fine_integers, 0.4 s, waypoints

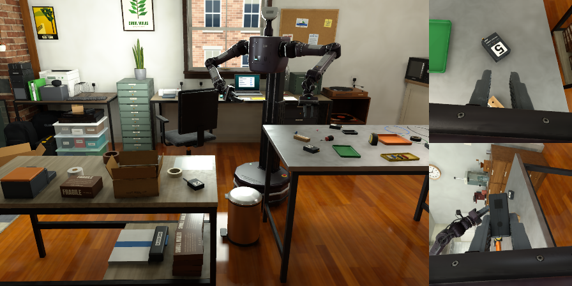R 476 35 279, 33 93 -16, 15 -22 -96, 24. L 457 590 248, 54 37 -76, 57 -82 0, 25. Base. Camera 2139 1353 710, -69 -63 -34, -68 74 1
47555,3459,27885,-17488,1041,-4087,2352,45702,59021,24848,-26352,-8291,-9839,2533,0,0,0

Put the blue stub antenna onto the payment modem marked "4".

47662,3100,27871,-17466,1043,-4079,0,45804,58669,25015,-26326,-8269,-9821,2533,-334,2396,80
